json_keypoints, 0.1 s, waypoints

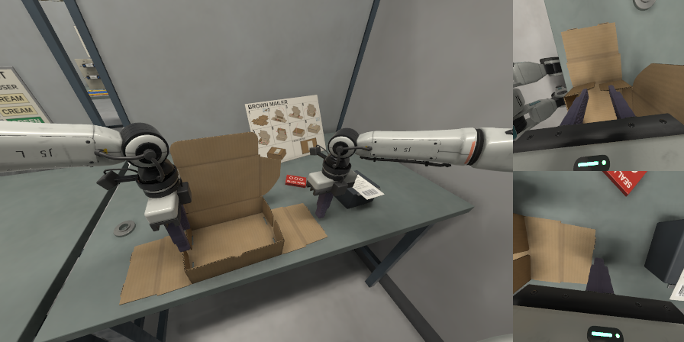R 454 -336 825, 0 0 -100, 1 -100 0, 0. L 449 79 885, 1 0 -100, 100 1 1, 50. Base. Camera 152 -25 1275, 77 -23 -59, -28 -96 0
{"right": {"points": [454.1, -336.7, 945.0, 454.2, -326.3, 825.0, 454.5, -346.3, 824.9]}, "left": {"points": [448.2, 79.5, 1005.0, 484.4, 79.4, 885.4, 414.1, 78.6, 884.7]}, "base": [0.0, 0.0, 0.000]}

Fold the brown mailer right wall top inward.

{"right": {"points": [456.5, -336.6, 942.9, 456.4, -325.4, 823.0, 456.7, -346.5, 822.9]}, "left": {"points": [448.2, 80.3, 995.1, 484.0, 80.7, 875.2, 412.8, 79.9, 875.1]}, "base": [-0.2, 0.0, 0.000]}
